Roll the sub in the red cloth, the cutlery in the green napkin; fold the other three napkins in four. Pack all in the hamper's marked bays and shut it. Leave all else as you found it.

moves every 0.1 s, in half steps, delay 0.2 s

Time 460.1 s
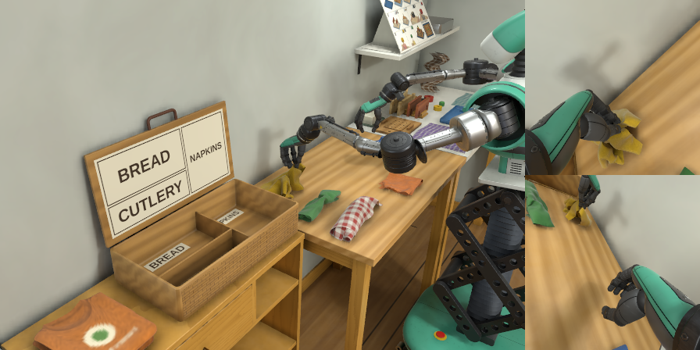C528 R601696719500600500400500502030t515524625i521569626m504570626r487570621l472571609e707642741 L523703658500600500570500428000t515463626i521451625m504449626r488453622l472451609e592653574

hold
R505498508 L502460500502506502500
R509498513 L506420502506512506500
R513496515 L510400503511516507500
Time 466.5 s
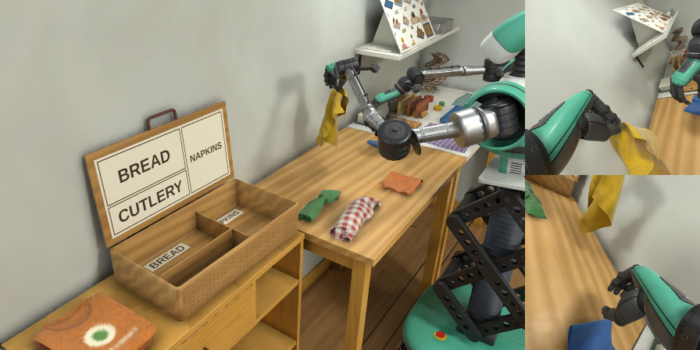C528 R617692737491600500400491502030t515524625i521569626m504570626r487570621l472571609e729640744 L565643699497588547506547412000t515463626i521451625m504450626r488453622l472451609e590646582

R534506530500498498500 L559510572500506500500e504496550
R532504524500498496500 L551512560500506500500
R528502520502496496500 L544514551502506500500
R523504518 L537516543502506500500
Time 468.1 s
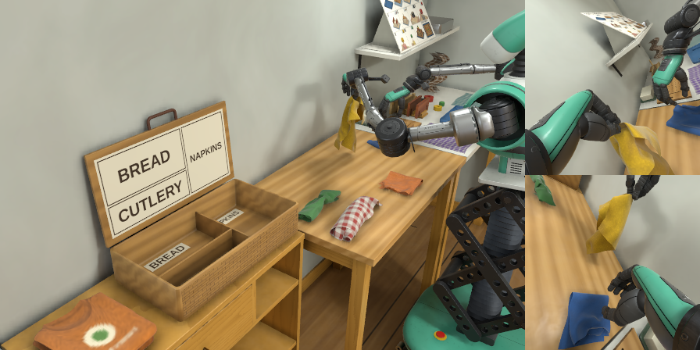C528 R631694747496600500400496497030t515524625i521569626m504570626r487570621l472571609e739639743 L583661720505589546491546412000t515463626i521451625m504450626r488453622l472451609e594653598

R500500498500498498500 L473538464498502500500
L469542458496502500500e497510464
R498500496500498498500 L467544454496502500500
R498502496502498498500e494492502 L462544449496502500500
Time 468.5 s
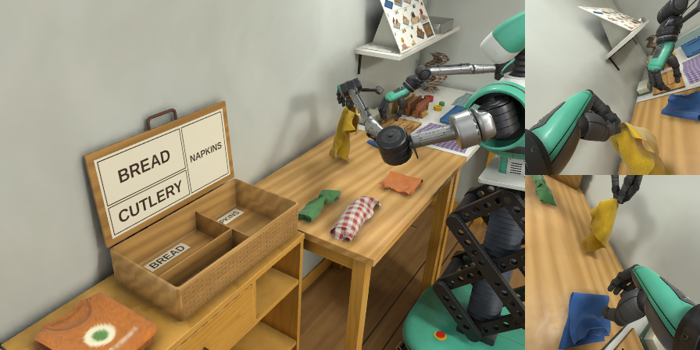C528 R631694747497600500400497496030t515524625i521569626m504570626r487570621l472571609e739639743 L577671711505590544489544411000t515463626i521451625m504450626r488453622l472451609e594657592

R496502496502498498500e492492503 L460544447
R496502494500498498500 L458546445498502500500
R498502494500498498500 L458546445496502500500
R498502494500498498500 L458546445496502500500
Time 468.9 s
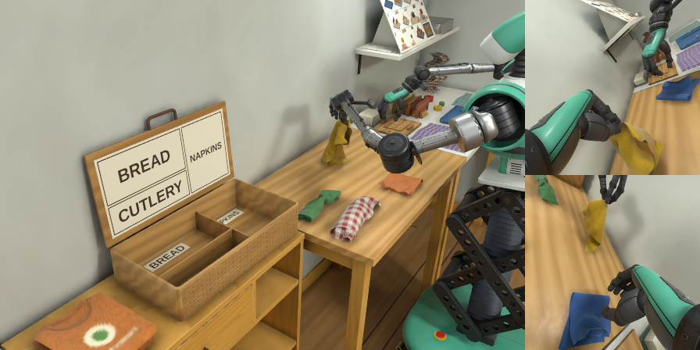C528 R630695746499600500400499494030t515524625i521569626m504570626r487570621l472571609e737638744 L569679701505590542488543410000t515463626i521451625m504450626r488453622l472451609e594660584

R496502494 L460546447496502500500
R495504492500498500500 L462548449
R493504492500496500500 L462546451496500500500
R491504491500494500500 L462548451
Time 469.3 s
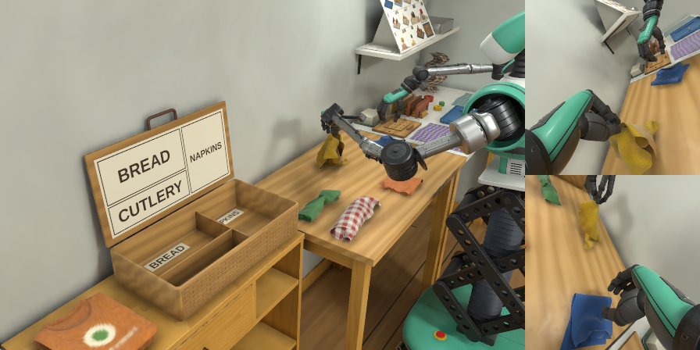C528 R629696745500600500400500493030t515524625i521569626m504570626r487570621l472571609e736639744 L560690689506592540487540409000t515463626i521451625m504450626r488453622l472451609e595663578

R489502489500494500500 L462548453496500500500e505502486
R489502487500496500500 L462548453496500500500
R487502485500496500500 L462548451494500500500
R487506483500494500500 L462552451
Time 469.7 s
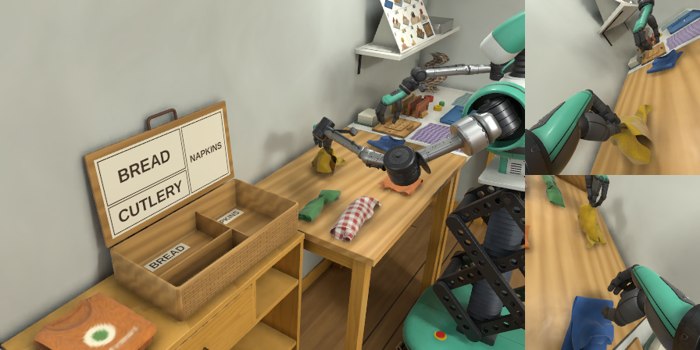C528 R627696742500600500401500489030t515524625i521569626m504570626r487570621l472571609e734639744 L552700679506593537487538408000t515463626i521451625m504450626r488453622l472451609e597664575

R485504483 L462548451496500502500
R483504483500496500500 L462550451496500502500
R483504481500496500500 L465546454496500500500
L478530472
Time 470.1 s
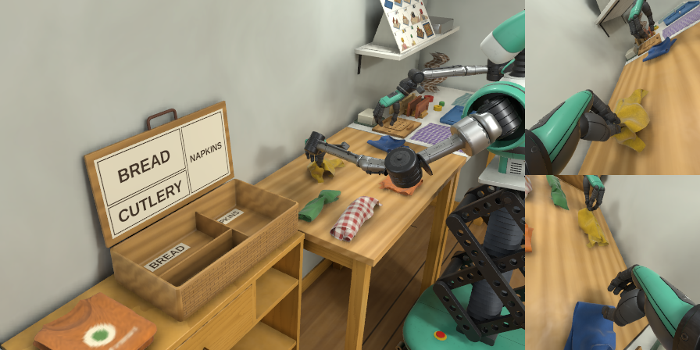C528 R623698739500600500401500486030t515524625i521569626m504570626r487570621l472571609e730640744 L544711668505594535487535407000t515463626i521451625m504450626r488453622l472451609e598666575

R498502496
hold
hold
hold
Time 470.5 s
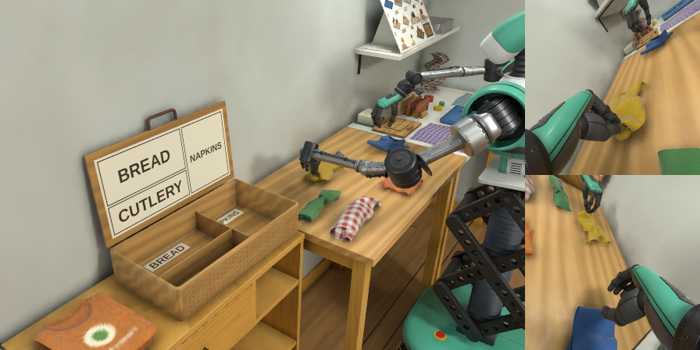C528 R623698738500600500401500485030t515524625i521569626m504570626r487570621l472571609e729640744 L542714666505594534487535407000t515463626i521451625m504450626r488453622l472451609e598666576

R476504476t500498500i500502500m500501500r500502500l500502500
R454510451500502500500t500495500i500505500m500504500r500505500l500505500
R443516438500504500500l500505500
R443516440
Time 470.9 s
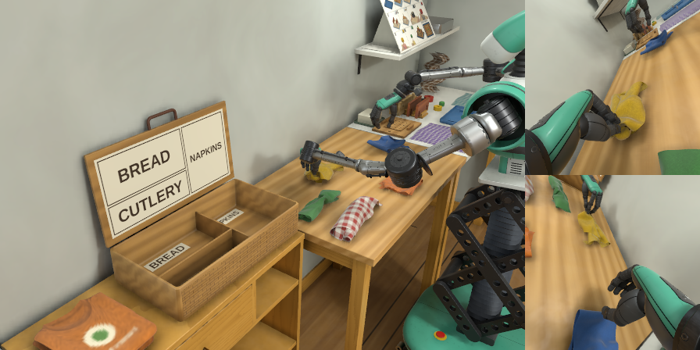C528 R618699733500600500401500485034t515522625i521571626m504571626r487573622l472574609e724642744 L543714666505594534487534407000t515463626i521451625m504450626r488453622l472451609e598666576

R445514440500504500500
R446514442
R446514442500504502500
R444516442500504502500e436508481
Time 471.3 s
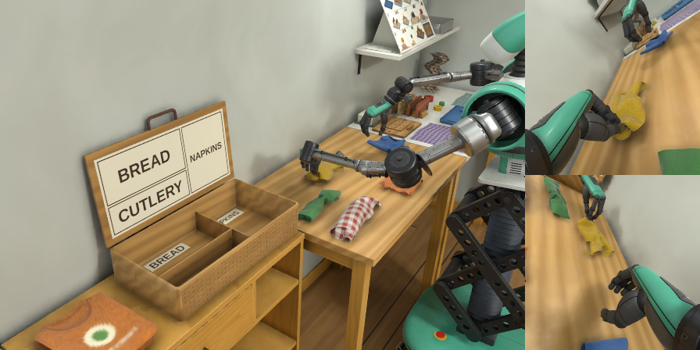C528 R606703721500600500401500488039t515519625i521574626m504574626r487575622l472577609e711645742 L542714666505594534487534407000t515463626i521451625m504450626r488453622l472451609e598666576

R445514440500504500500
R445514440500504500500
R446514442500504502500
R448514446500504502500
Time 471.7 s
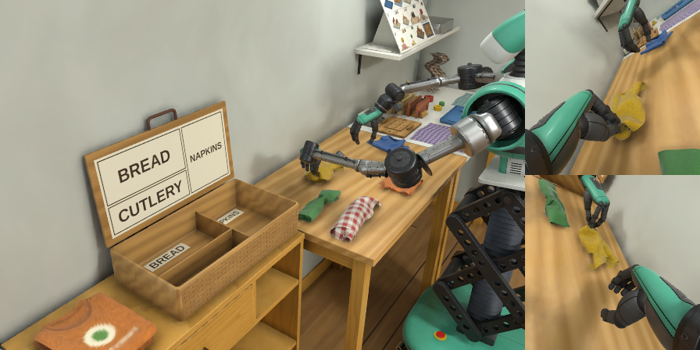C528 R594706709501600500400501491039t515519625i521574626m504574626r487575622l472577609e698647737 L542714666505594534487534407000t515463626i521451625m504450626r488453622l472451609e598666576

R467508464
hold
hold
hold
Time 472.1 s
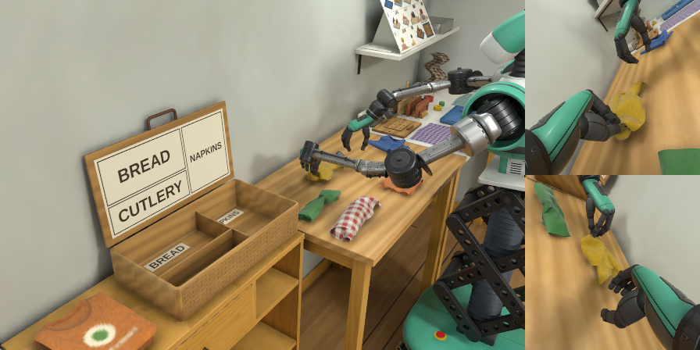C528 R587708702500600500400500493039t515519625i521574626m504574626r487575622l472577609e690649732 L542714666505594534487534407000t515463626i521451625m504450626r488453622l472451609e598666576

hold
hold
R489502493502488500500t500504500i500496500m500497500r500497500l500496500
R481506485502474500500t500507499i500496499m500498499r500496500
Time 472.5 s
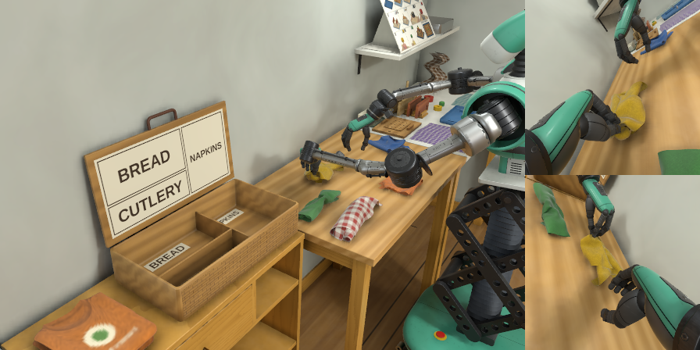C528 R587708702500600500400500492039t515519625i521574626m504574626r487575622l472577609e690649732 L542714666505594534487534407000t515463626i521451625m504450626r488453622l472451609e598666576

R477508482500468500500t500503500m500497500r500498500l500498500
R477508484500466502500r500498500l500499500
R479510486500466502500m500499500
R481510485500468502500
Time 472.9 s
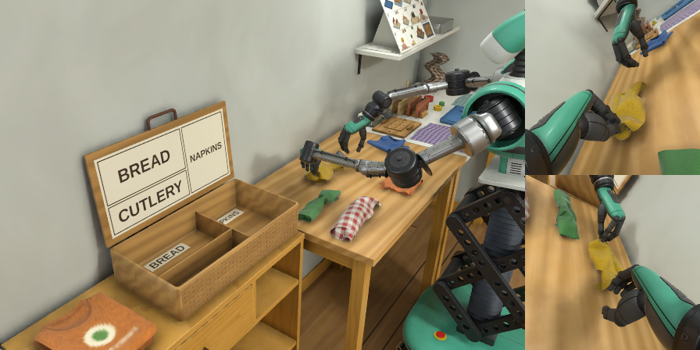C528 R583710699500600500404500472032t515523624i521570625m504571626r487572621l472573609e685650729 L542714666505594534487534407000t515463626i521451625m504450626r488453622l472451609e598666576

R483512487500468500500
R483514487500468500500
R485514489500468500500
R487516491502468502500
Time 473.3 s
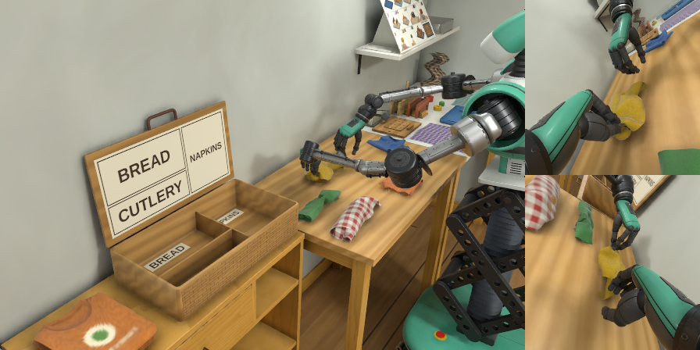C528 R579712696500600499413500451032t515523625i521570625m504570625r487571621l472573609e680653723 L542714666505594534487534407000t515463626i521451625m504450626r488453622l472451609e598666576

R490516495502466502500
R492516495502466500500
R494516496500468500500
R496518498500470500500
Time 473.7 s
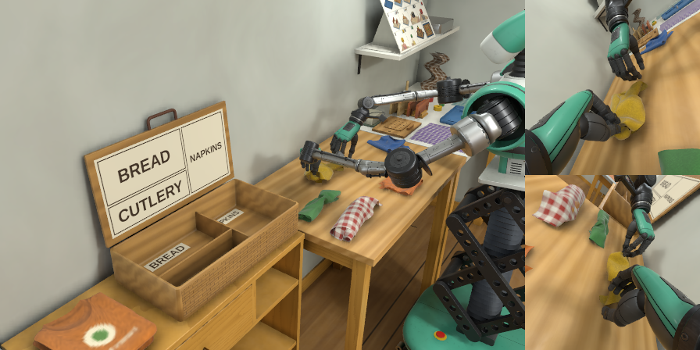C528 R577716695500600500428499431032t515523625i521570625m504570625r487571621l472573609e674655716 L542714666505594534487534407000t515463626i521451625m504450626r488453622l472451609e598666576

R500520500500480500500
R502520498
R502520500
R500522500
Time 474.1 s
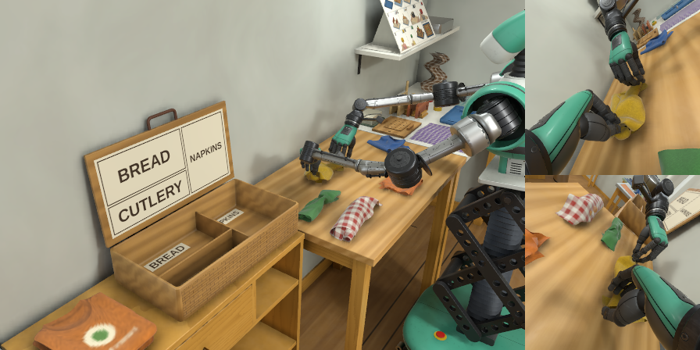C528 R576720694500600499439499421032t515523625i521570625m504570625r487571621l472573609e669656710 L542714666505594534487534407000t515463626i521451625m504450626r488453622l472451609e598666576

R498524500
R500524500
R500514500
R500506500
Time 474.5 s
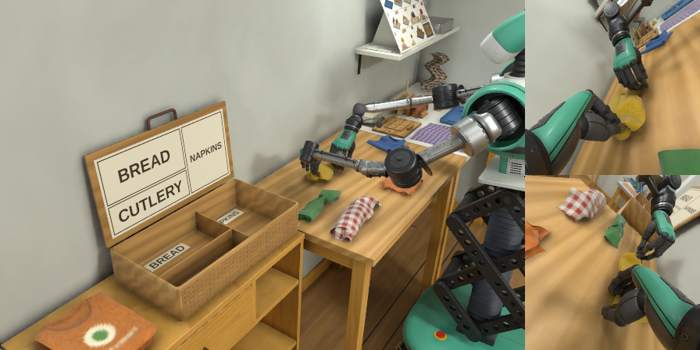C528 R576725694500600499438499421032t515523625i521570625m504570625r487571621l472573609e669657707 L542714666505594534487534407000t515463626i521451625m504450626r488453622l472451609e598666576

hold
hold
Rt500504500i500499501m500497500r500497500l500497500
Rt500506500i500497501m500495500r500495500l500495500
Rt500506500i500496500m500495500r500495500l500495500
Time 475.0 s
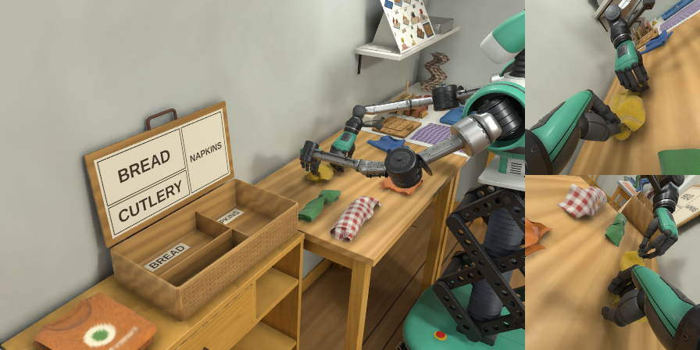C528 R576726694500600499438499421032t515523625i521570625m504570625r487571621l472573609e668658707 L542714666505594534487534407000t515463626i521451625m504450626r488453622l472451609e598666576

Rt500506500i500494500m500495500r500495500l500495500
Rt500505500i500494500m500495500r500495500l500495500
Rt500505500i500495500m500495500r500495500l501495500
Rt500505500i500494500m500495500r500495500l501495500
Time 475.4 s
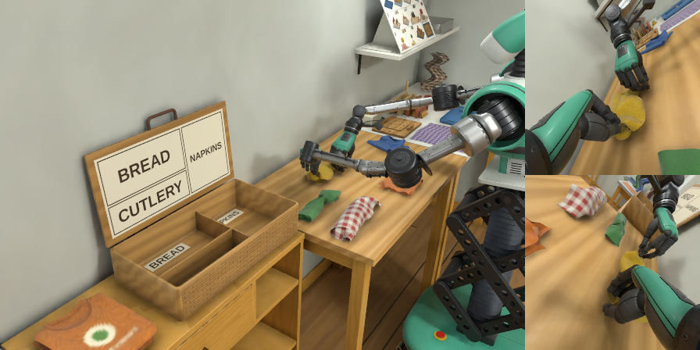C528 R576726694500600499438499421017t515531625i521563626m504563625r487563622l472565609e668658707 L542714666505594534487534407000t515463626i521451625m504450626r488453622l472451609e598666576

Rt500505500i500494500m500495500r500495500l500495500
Rt500506500i500494500m500495500r500495500l500495500
Rt500506500i500493500m500495500r500495500l500495500
Rt500506500i500493500m500495500r500495500l500495500
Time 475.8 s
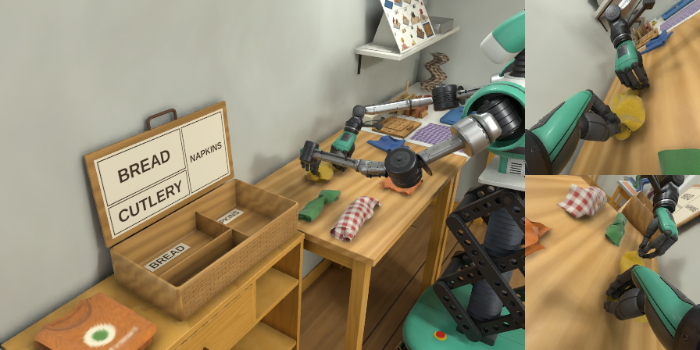C528 R576726694500600499438499421006t515536625i521557626m504557625r487558622l472559609e668658707 L542714666505594534487534407000t515463626i521451625m504450626r488453622l472451609e598666576

Rt500507499i500492498m500495499r500495500l500495500
Rt500506499m500495500r500494500l500495500
Rt500507499m500495500r500495500l500495500
Rt501507497i500496498m500500499
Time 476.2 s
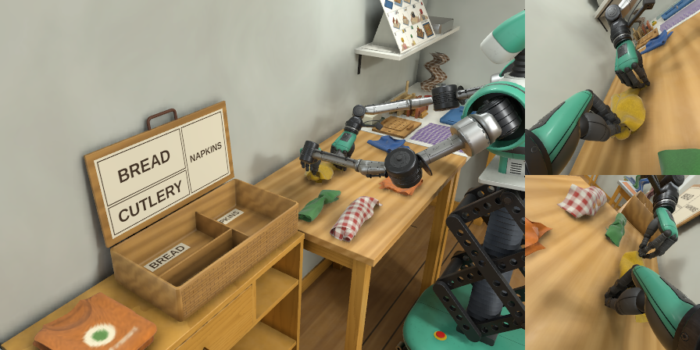C528 R576726694500600499438499421000t515541625i521550625m504550625r487550622l472552609e668658707 L542714666505594534487534407000t515463626i521451625m504450626r488453622l472451609e598666576

Rt502516494i499491496m500498497
Rt503526490i498487494m500494497
Rt503527490i498487495m500493498
hold
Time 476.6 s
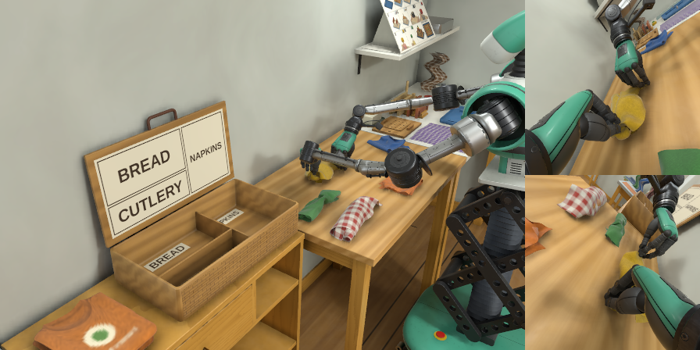C528 R576726694500600499438499421000t513542625i521548625m504549624r487547622l472549609e668658707 L542714666505594534487534407000t515463626i521451625m504450626r488453622l472451609e598666576

Rt505526490
Ri501485494
hold
hold
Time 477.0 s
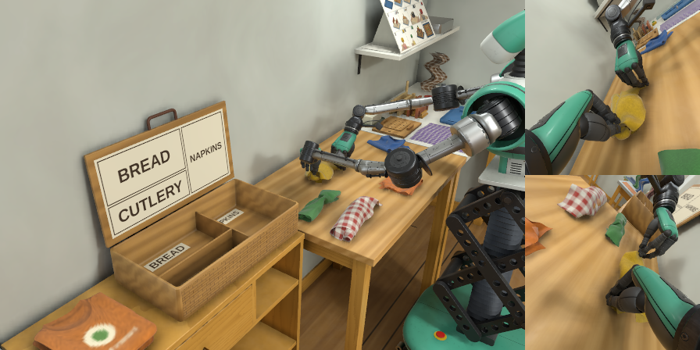C528 R576726694500600499438499421000t512544625i518551626m503549626r487547622l472549609e668658707 L542714666505594534487534407000t515463626i521451625m504450626r488453622l472451609e598666576

Rt504524490m501493496
Rt504524490
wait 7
R504486502500506500500e514492525
R510472505500510500500
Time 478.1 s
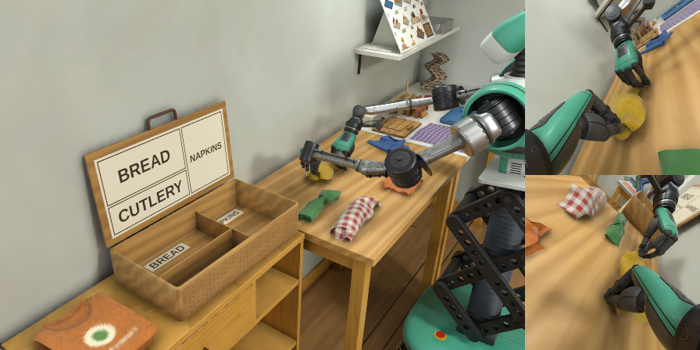C528 R576726694500600499438499421000t513545625i523549625m503548625r487547622l472549609e668658707 L542714666505594534487534407000t515463626i521451625m504450626r488453622l472451609e598666576

R515466507500512500500
R514466505500512500500
R514468505500512500500
R512470505500512500500
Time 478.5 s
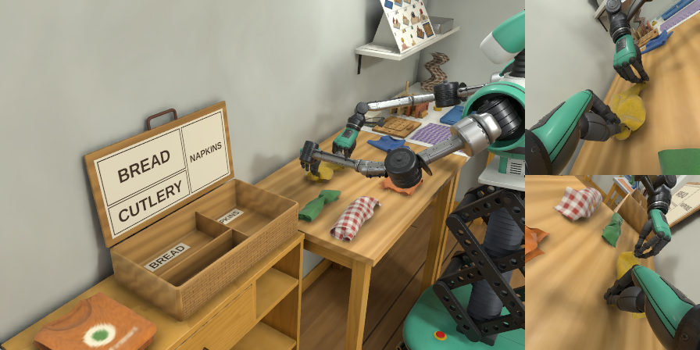C528 R578721695499600500433499426000t513545625i523549625m503548625r487547622l472549609e674656716 L542714666505594534487534407000t515463626i521451625m504450626r488453622l472451609e598666576

R508482503t502498500i498502500m501502500r500504500l500504500
hold
Ri499501500m501501500
R500498500t502502499
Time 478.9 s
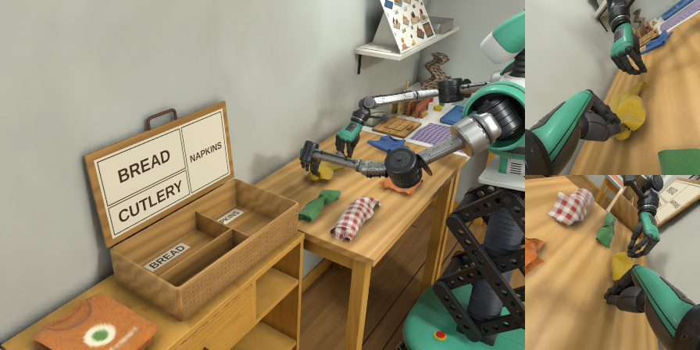C528 R580716696499600500428500430000t513542625i522550625m503550625r487549622l472551609e677654720 L542714666505594534487534407000t515463626i521451625m504450626r488453622l472451609e598666576

Rt502503499i500501500
hold
hold
R500500500
hold
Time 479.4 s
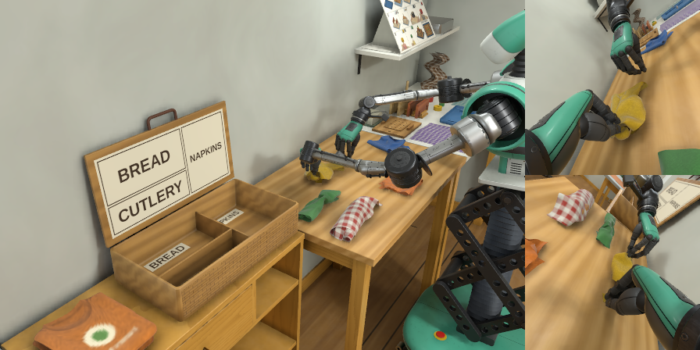C528 R580716696499600500428500430000t513540625i521549625m504550625r487551622l472553609e677654720 L542714666505594534487534407000t515463626i521451625m504450626r488453622l472451609e598666576

Rt501503499
hold
Ri501502501
hold
Rt502504499
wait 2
R500498500500502500500t501503499i500499499
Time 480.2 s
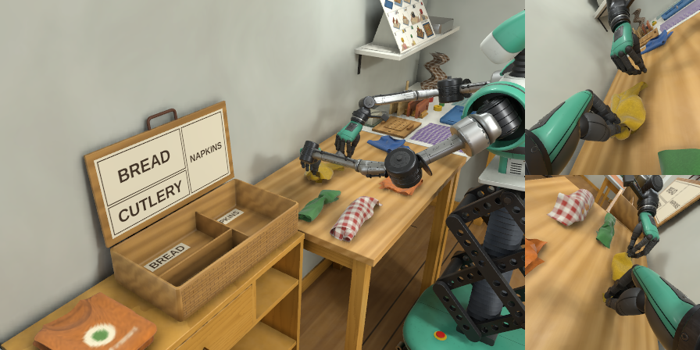C528 R580716696499600500428500430000t514542625i522551626m504551625r487551622l472553609e677654720 L542714666505594534487534407000t515463626i521451625m504450626r488453622l472451609e598666576

hold
hold
Rt501503499i500501500
hold
hold
hold
Ri500502500
hold
Rt501503499
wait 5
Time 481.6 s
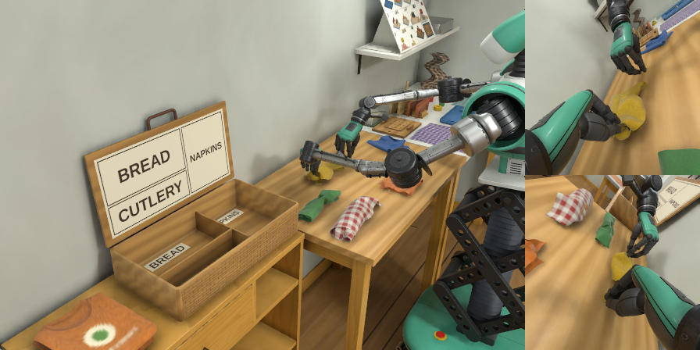C528 R580716696499600500428500431000t513540624i521549625m504550625r487551622l472553609e677654720 L542714666505594534487534407000t515463626i521451625m504450626r488453622l472451609e598666576

hold
hold
hold
hold
hold
hold
hold
hold
hold
Rt501503499
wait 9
Ri501503501
hold
Ri501502500
Ri500501500
hold
Rt501503499
hold
R498500500500498500500t501502499i501505501l500501500
R490502501500494500500t501496500i501511502m500506500r500507500l499507501
R482502501500492500500t501486500i501519502m500514500r500514501l499512501
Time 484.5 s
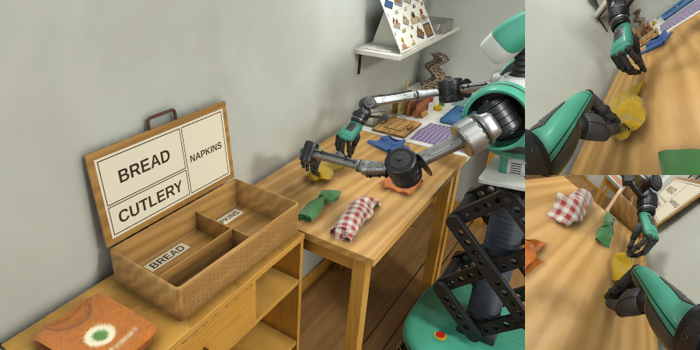C528 R580716696499600500428500430000t513540624i522550625m504551625r487551622l472554609e677654720 L542714666505594534487534407000t515463626i521451625m504450626r488453622l472451609e598666576

R480502499500490500500t501481500i502522501m500516500r501516500l501514500
R480504499500490500500i499515499m500513500r501510499l500513499
R484506501500490500500i499507498m500508500r500508499l501508499
R488508501500492502500t500498500l501505500
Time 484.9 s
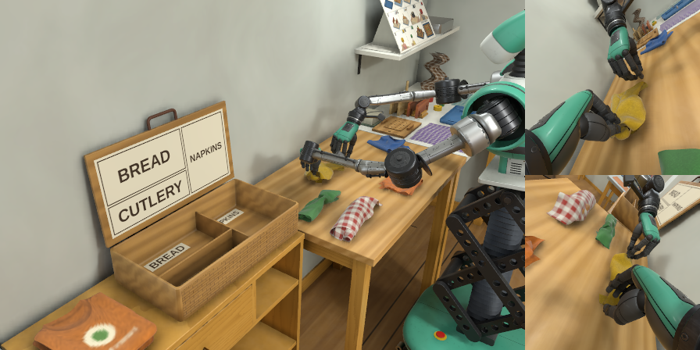C528 R575717696500600499434499425032t514522624i522572627m504568625r488568621l472570609e671654714 L542714666505594534487534407000t515463626i521451625m504450626r488453622l472451609e598666576

R492508501500492502500
R496510500500492500500l500501500
R498512500t501501500i499499500
R498516500
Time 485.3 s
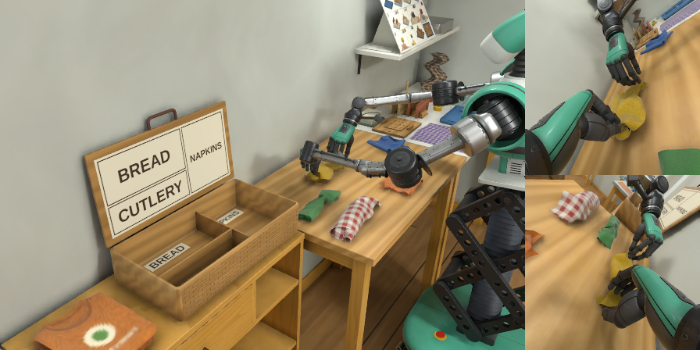C528 R574719696499600499438499421035t514521624i522572625m504571625r487572621l473573609e667654708 L542714666505594534487534407000t515463626i521451625m504450626r488453622l472451609e598666576

R500522500
R500524500
R500526500
R500524500
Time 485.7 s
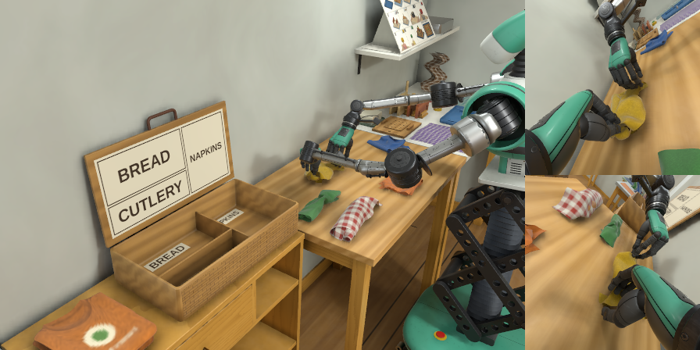C528 R574723696499600499438499421034t515522624i521571625m504571625r487572621l472574609e666655704 L542714666505594534487534407000t515463626i521451625m504450626r488453622l472451609e598666576

R500516498e493496490
Re498494500
hold
hold
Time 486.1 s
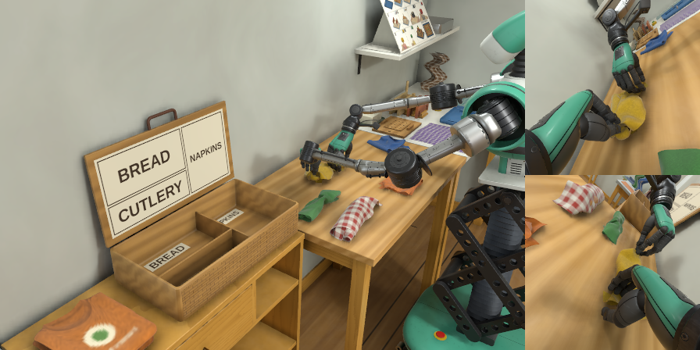C528 R574726696499600499438499421034t515522624i521571625m504571625r487572621l472574609e664654702 L542714666505594534487534407000t515463626i521451625m504450626r488453622l472451609e598666576

Rt500503500i500496500m500496500r500496500l500496500
Rt500504500i500495500m500495500r500495500l500495500
Ri500495500m500495500r500495500l500495500
Rt500504500i500495500m500495500r500495500l500495500
Rt500504500i500495500m500495500r500495500l500495500
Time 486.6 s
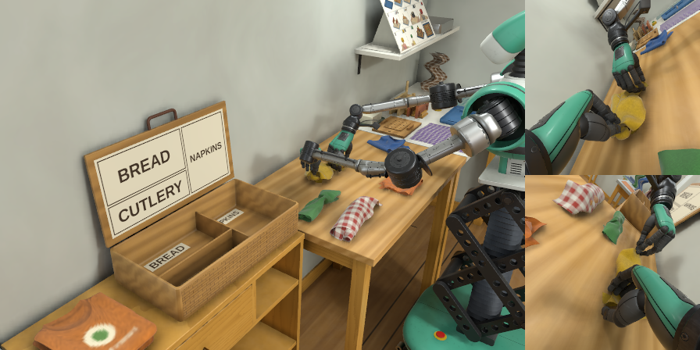C528 R574726696499600499438499421028t515524624i521567625m504567625r487568621l472569609e664654702 L542714666505594534487534407000t515463626i521451625m504450626r488453622l472451609e598666576

Rt500504500i500495500m500495500r500495500l500495500
Rt500505500i500494500m500495500r500495500l500495500
Rt500505500i500494500m500495500r500495500l500495500
Rt500505500i500494500m500495500r500495500l500494500
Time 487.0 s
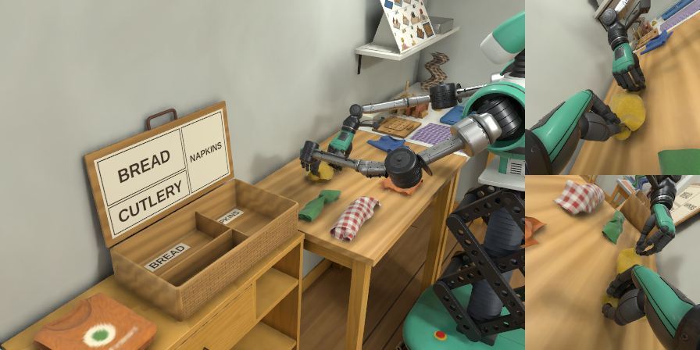C528 R574726696499600499438499421017t515528624i521560626m504560625r487561621l472562609e664654702 L542714666505594534487534407000t515463626i521451625m504450626r488453622l472451609e598666576

Rt500506500i500494500m500495500r500495500l500494500
Rt500506500i500494500m500495500r500495500l501494500
Rt500507500i500493499m500494500r500495500l501494500
Rt500507499i500494498m500494499r500495500l500494500
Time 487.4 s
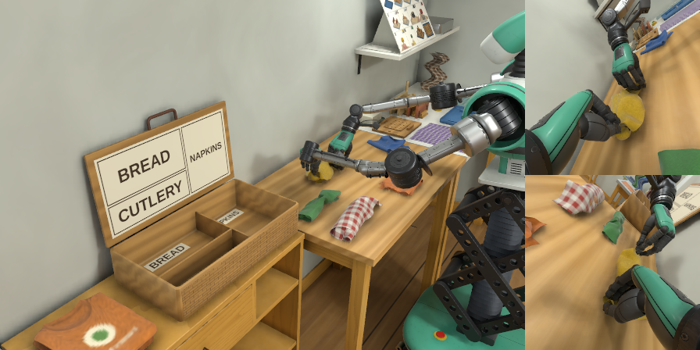C528 R574726696499600499438499421006t515533625i521553626m504554626r487554622l472555609e664654702 L542714666505594534487534407000t515463626i521451625m504450626r488453622l472451609e598666576

Rt500508499m500494499r500495500
Rt500508499r500496500
hold
Rt501508499i500499500m501499500
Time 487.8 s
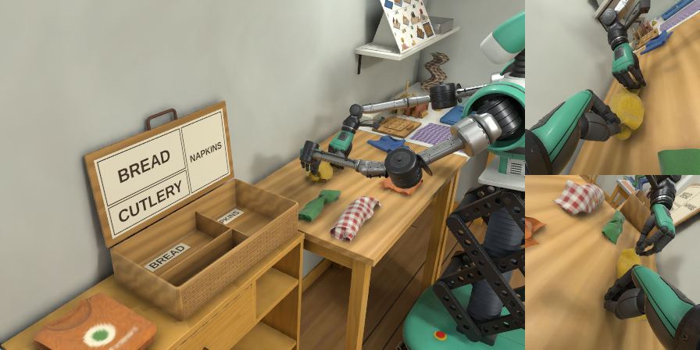C528 R574726696499600499438499421000t515536625i521548625m503549625r487549622l472549610e664654702 L542714666505594534487534407000t515463626i521451625m504450626r488453622l472451609e598666576

Rt501512496i499497499m501496498
Rt502520492i499492497m501493497
Rt503525489i499489495m501491496
hold
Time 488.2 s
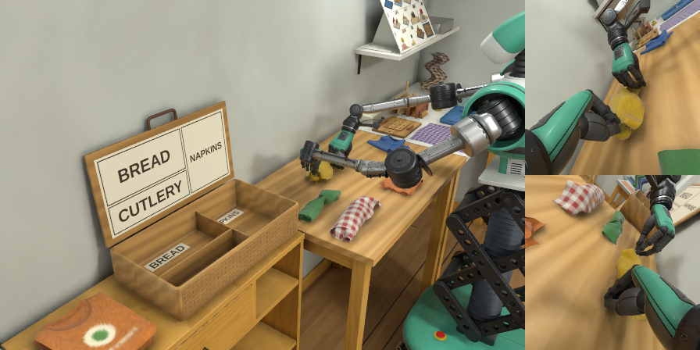C528 R574726696499600499438499421000t516540625i521548625m504550626r487547622l472549609e664654702 L542714666505594534487534407000t515463626i521451625m504450626r488453622l472451609e598666576

hold
hold
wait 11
R506490504500504500500
R512476505500510500500
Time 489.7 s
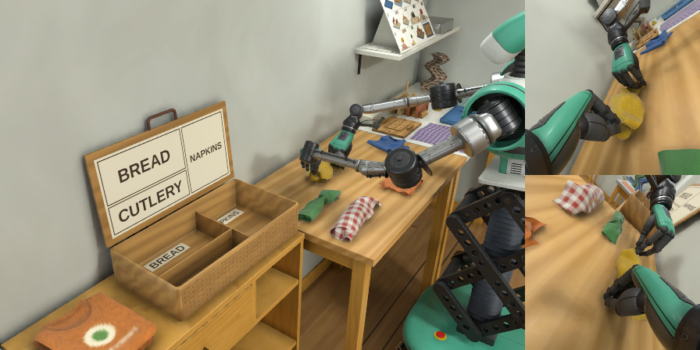C528 R574726696499600499438499421000t516541624i524548625m504549626r487547622l472549609e664654702 L542714666505594534487534407000t515463626i521451625m504450626r488453622l472451609e598666576

R516468505500512500500
R518466503500512498500
R518466503500514498500t501522491
R516470503500512500500
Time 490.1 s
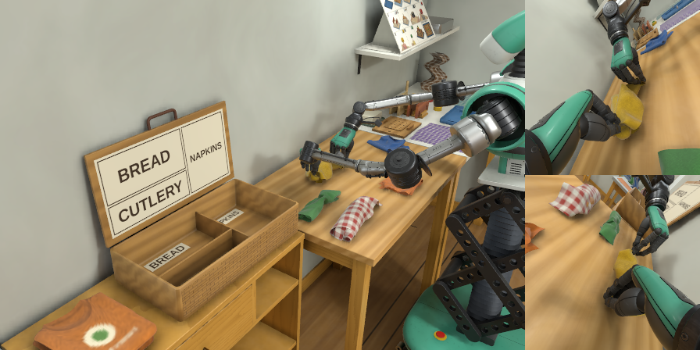C528 R576721697499600500433499426000t516542624i524548625m504550627r487547622l472549609e671654714 L542714666505594534487534407000t515463626i521451625m504450626r488453622l472451609e598666576

R510482501500508500500
hold
R500498500
hold
